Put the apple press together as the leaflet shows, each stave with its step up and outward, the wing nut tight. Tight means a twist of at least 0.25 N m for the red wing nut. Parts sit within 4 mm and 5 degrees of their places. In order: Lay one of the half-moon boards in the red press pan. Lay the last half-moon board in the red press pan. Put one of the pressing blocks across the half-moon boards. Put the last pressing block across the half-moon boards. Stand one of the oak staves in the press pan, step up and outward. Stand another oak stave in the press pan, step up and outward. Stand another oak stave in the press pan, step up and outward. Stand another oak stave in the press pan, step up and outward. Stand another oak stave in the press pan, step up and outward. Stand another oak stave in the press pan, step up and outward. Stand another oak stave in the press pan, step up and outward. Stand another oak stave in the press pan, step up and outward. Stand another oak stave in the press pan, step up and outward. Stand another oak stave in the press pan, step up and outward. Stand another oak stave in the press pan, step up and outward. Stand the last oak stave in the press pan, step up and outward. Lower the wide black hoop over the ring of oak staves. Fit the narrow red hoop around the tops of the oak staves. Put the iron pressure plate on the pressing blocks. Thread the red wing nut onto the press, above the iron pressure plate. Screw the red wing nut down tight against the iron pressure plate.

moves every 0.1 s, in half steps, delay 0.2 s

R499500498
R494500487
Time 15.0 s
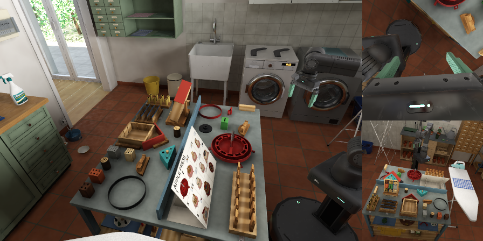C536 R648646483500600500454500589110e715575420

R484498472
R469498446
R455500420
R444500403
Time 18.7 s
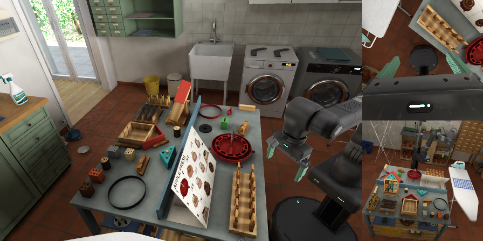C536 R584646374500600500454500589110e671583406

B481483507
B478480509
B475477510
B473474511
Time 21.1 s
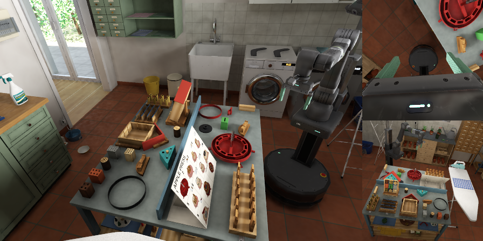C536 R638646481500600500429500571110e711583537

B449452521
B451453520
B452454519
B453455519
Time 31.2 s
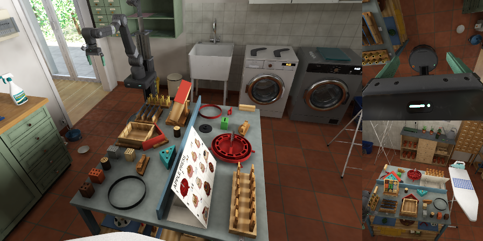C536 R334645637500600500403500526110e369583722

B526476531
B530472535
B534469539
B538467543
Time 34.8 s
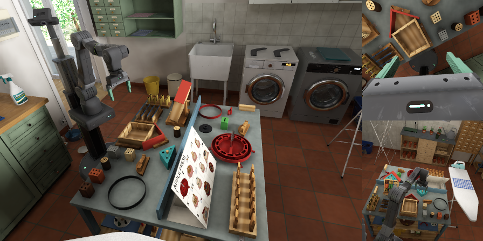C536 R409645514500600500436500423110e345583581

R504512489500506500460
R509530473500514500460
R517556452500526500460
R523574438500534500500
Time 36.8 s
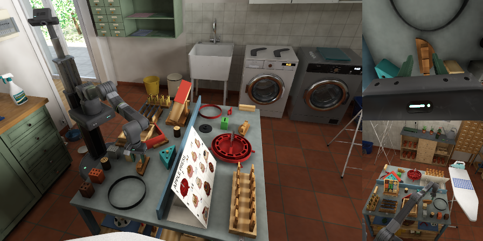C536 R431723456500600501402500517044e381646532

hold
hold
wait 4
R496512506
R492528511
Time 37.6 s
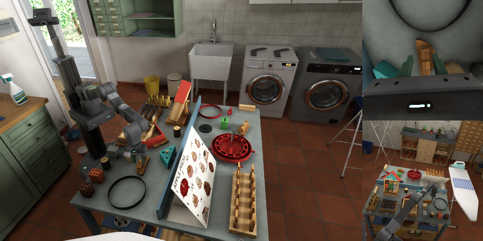C536 R431724456500600500401500517044e382647532

R491544509498502501500
R493552508
R496544506
R497524504
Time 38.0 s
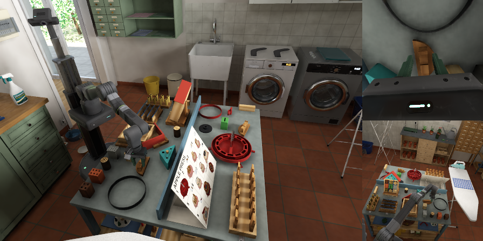C536 R430733457500600500402500518044e382647532

R498510501
R498504501
hold
R499498503500500500460
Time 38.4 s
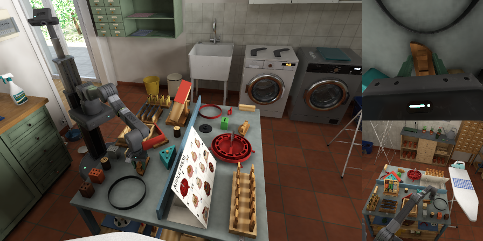C536 R430737457500600500402500518044e382649532

R499498503500500500460
R499498503500500500460
R499498503500500500471
hold
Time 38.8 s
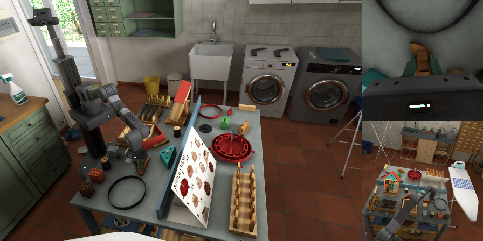C536 R430737458500600500402500518021e382649532

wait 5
R498478501
R498454501
R499422503500498500500
R499400503
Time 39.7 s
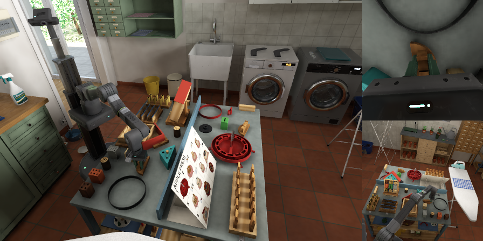C536 R430733457500600500402500518021e382646532

R499388507500496500500
R496390515500490500500
R493392532502476499500
R487398551502460499500
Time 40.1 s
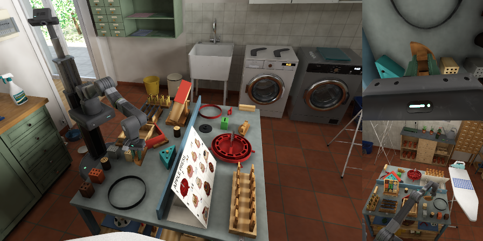C536 R430710459500600499401500513021e379636536

R482408573500444500500
R478418588500432500500
R479424595500426500500
R477424595501424502500
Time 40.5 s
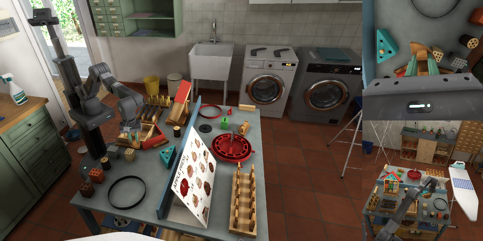C536 R426690474500600499404500472021e372615548

R478424597501424502500
R477426595501424502500
R477426595501424502500
R477424595503422501500
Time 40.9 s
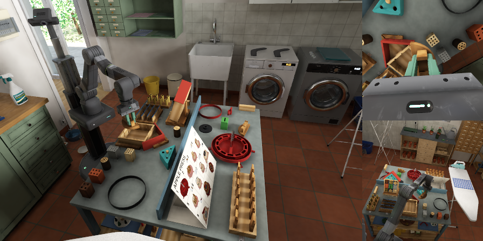C536 R421673495500600499435499424021e362597565

R477424595503422501500
R477426595500424500500
R478428593500426500500
R479432586501432502500
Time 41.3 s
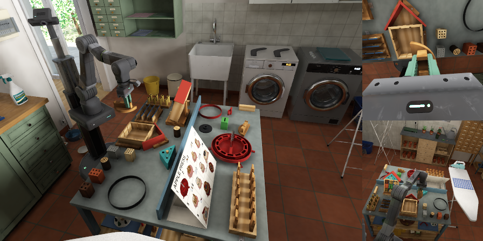C536 R416657516501600499490499401021e350585580

R487448564501450502500
R490468540501468502500
R495484518502484499500
R498494505
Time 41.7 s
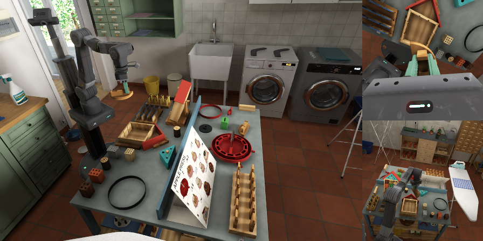C536 R413646530500600499529499404021e342581589

R498498501500500500500
R498498501
hold
B498502498
B494506494
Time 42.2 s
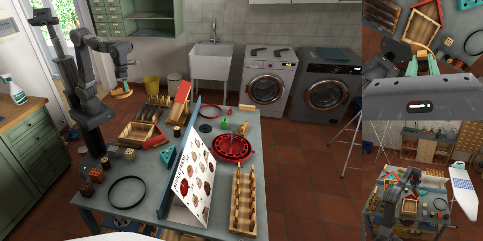C536 R413645531500600500531500405021e342580589

B490511489
B486516485
B483521481
B479525477
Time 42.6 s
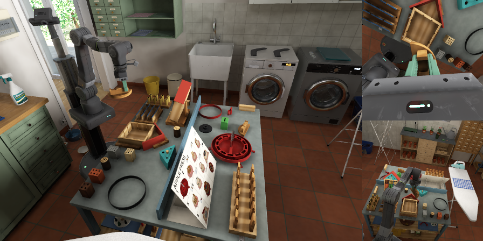C536 R410645533500600500528500404021e340580594

B476529473
B473532469
B469536466
B466540463
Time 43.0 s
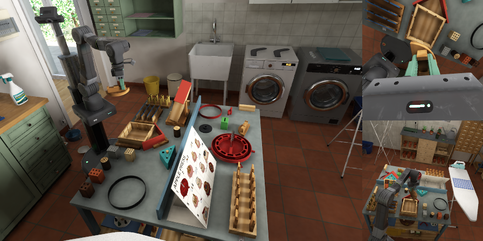C536 R404645540500600500521500402021e339580607

B464543460
B463546457
B461548455
B459551453
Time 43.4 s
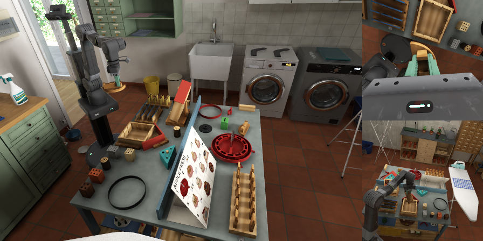C536 R395645552500600500510500400021e338580627

B457553451
B456554449
B455554449
B455555449
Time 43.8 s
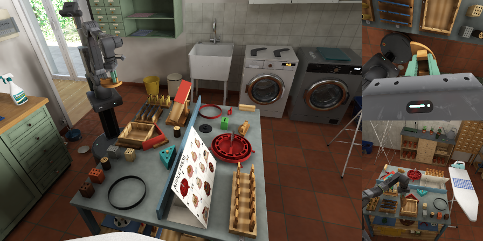C536 R384645570500600500493500400021e340580652

B455556448
B455556448
B455555449
B456553450
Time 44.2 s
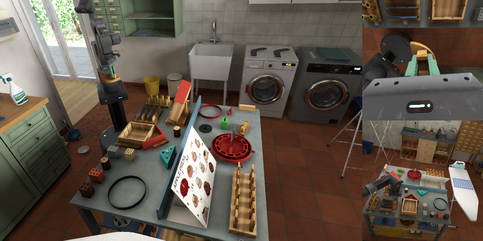C536 R377645589500600500477500403021e347580677

B458552452
B459550453
B461548455
B463546458
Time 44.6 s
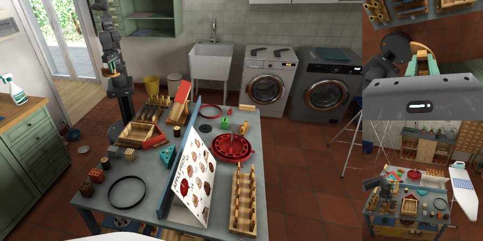C536 R374645606500600500464500407021e357580699

B465543460
B467539463
B470535467
B473532470
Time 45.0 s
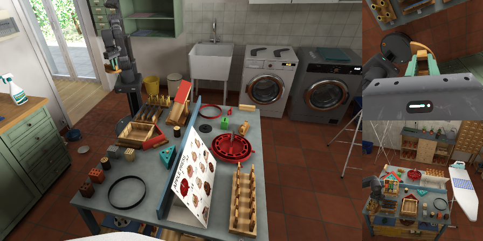C536 R373645622500600500452500412021e367580716

B476528473
B480524477
B483519482
B487515486
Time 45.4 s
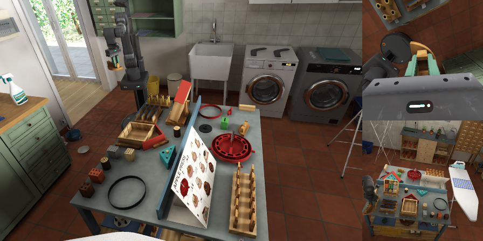C536 R373645634500600500444500417021e376580727

B491510490
B495506494
hold
B500502500
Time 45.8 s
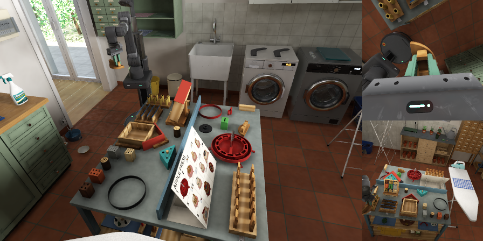C536 R374645639500600500441500419021e379580731

B500505500
B500509499
B500513498
B501516498
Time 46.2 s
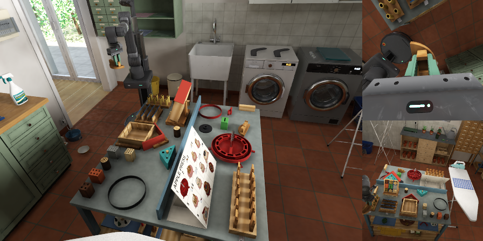C536 R374645639500600500441500419021e381580731

B501519498
B500522497
B500525496
B501528496
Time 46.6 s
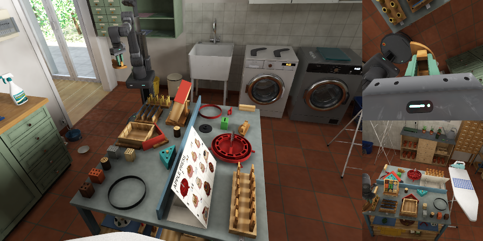C536 R382645638500600500440500420021e389580730

B501531496
B501535496
B501538496
B501540495
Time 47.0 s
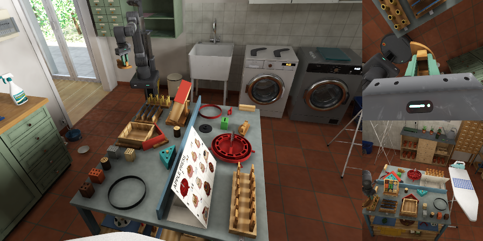C536 R392645637500600500439500420021e402580729

B501542494
B501545494
B501548494
B501551494
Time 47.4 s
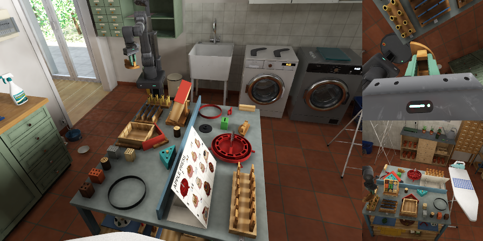C536 R408645635500600500438500421021e420580726

B501554493
B501556493
B502557493
B502559492
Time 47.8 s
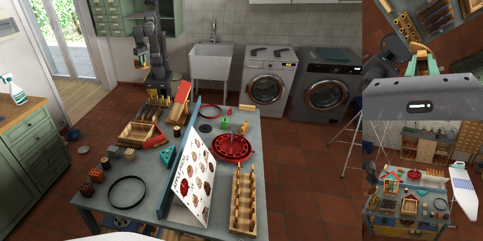C536 R429645632500600500437500423021e443580723

B502561492
B502563492
B502565492
B501567491
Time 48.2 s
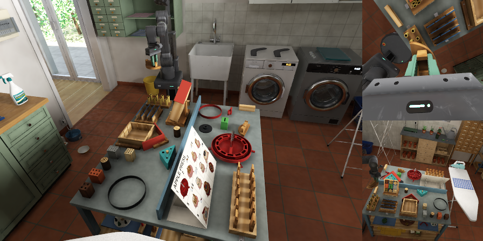C536 R452645628500600500435500424021e469580719

B501568491
B502570491
B502571491
B502571491
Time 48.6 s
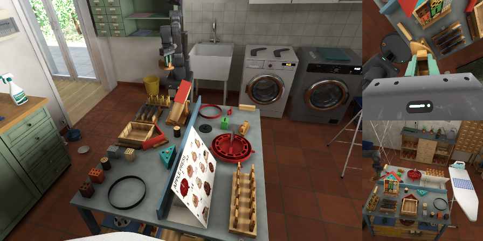C536 R478645623500600500433500426021e497580714

B502572491
B502573491
B502574491
B502574491
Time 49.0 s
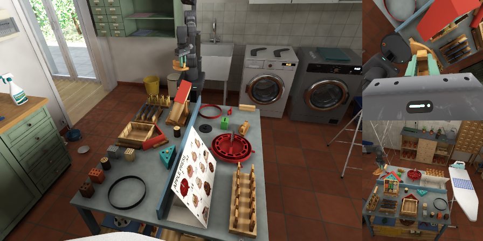C536 R505645617500600500431500428021e528580707

B502575490
B502575490
B502575490
B502574491
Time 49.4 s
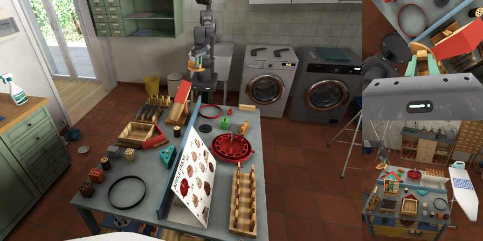C536 R534645610500600500428500430021e559580699

B502574491
B503574490
B503573490
B502572491
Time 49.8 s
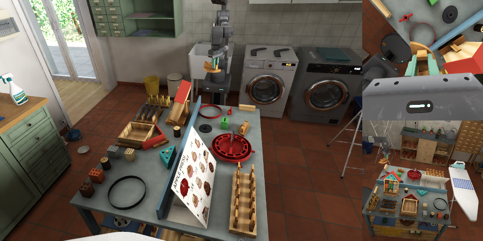C536 R562645602500600500426500432021e589580690

B501572491
B502571491
B502570491
B502568491
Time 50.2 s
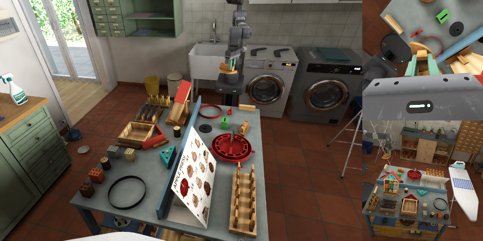C536 R589645593500600500424500434021e619580681

B502567492
B502565492
B502563492
B501562492
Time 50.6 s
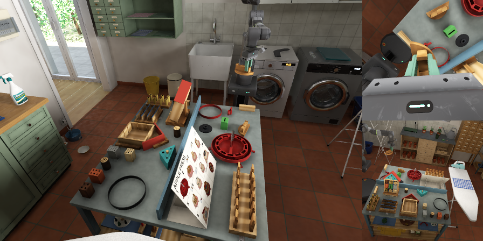C536 R614645584500600500423500436021e646580671

B501560492
B502558492
B502555493
B501553494
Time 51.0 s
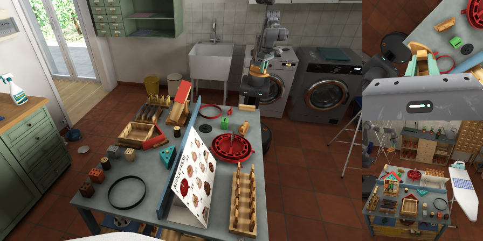C536 R636645576500600500421500438021e670580662

B501551494
B501549493
B501546494
B501543495
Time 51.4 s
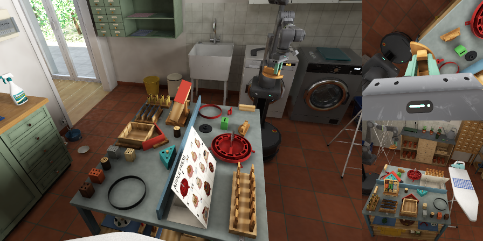C536 R658645568500600500420500440021e691580654

B501540495
B501538495
B501535495
B501532496
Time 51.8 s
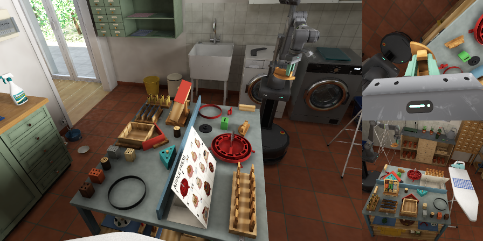C536 R671645562500600500419500441021e707580647

B501528497
B500525497
B500523497
B501520497
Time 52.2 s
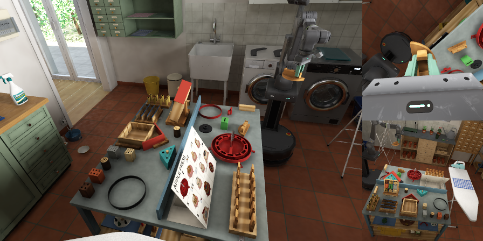C536 R683645556500600500418500443021e718580642

B501516498
B500512498
B500509499
B500506499
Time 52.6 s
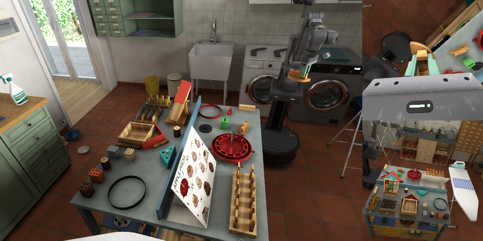C536 R689645554500600500418500443021e725580639

B500503500
hold
hold
hold
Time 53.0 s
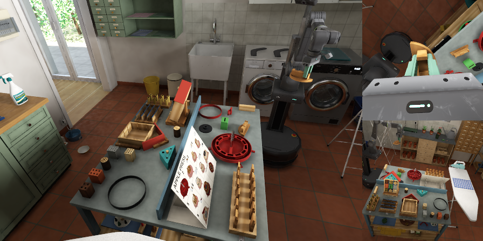C536 R690645553500600500418500443021e726580639

B502502498
B507507492
B513512484
B519518477
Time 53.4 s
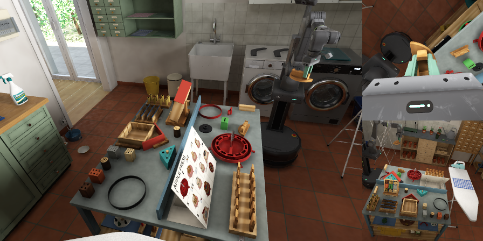C536 R689645553500600499417500444021e726580637

B525524470
B531528464
B536532458
B540536453
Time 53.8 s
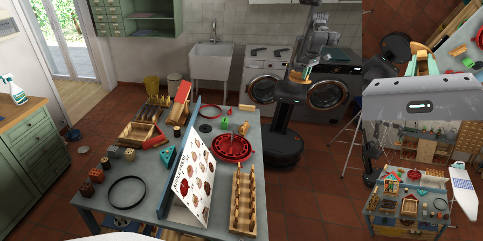C536 R684645545500600499413500450021e727580625

B544539449
B547541446
B549543443
B551544441
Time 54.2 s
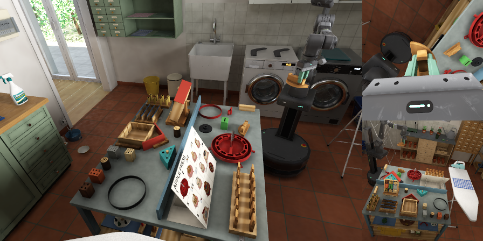C536 R670645531500600500407500464021e725580603

B552545440
B551545440
B550544442
B548542444
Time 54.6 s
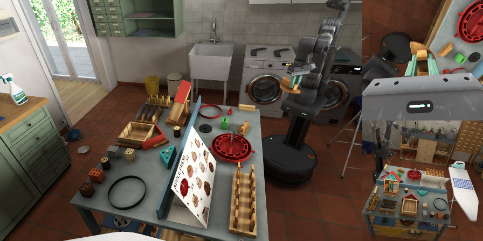C536 R649645516500600500401500484021e718580578

B546540447
B542538451
B538534455
B533530460
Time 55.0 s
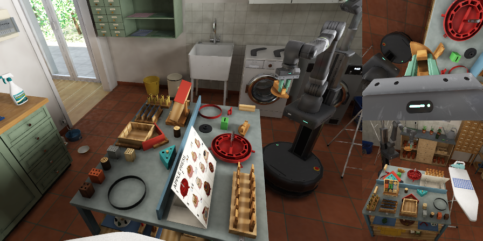C536 R632645508500600500400500499021e708580556

B528526467
B523521474
B517515480
B510510487
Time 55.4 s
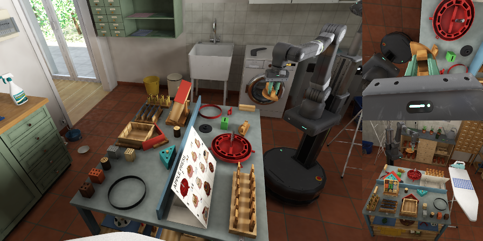C536 R618645503500600500401500510021e700580544

hold
hold
hold
hold
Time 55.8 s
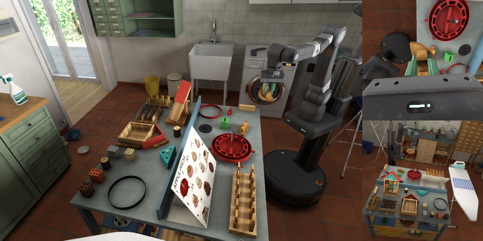C536 R614645502500600500401500513021e698580542

hold
hold
hold
R485510496
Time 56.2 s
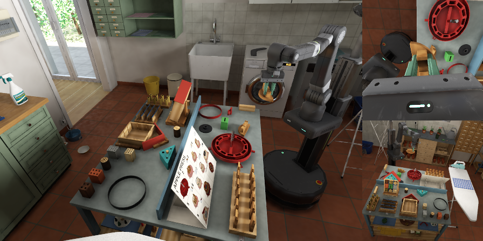C536 R614645503500600500401500513021e698580541

R463526489500502500500
R435546480500506500500
R413560475500506500500
R402568472500506500500
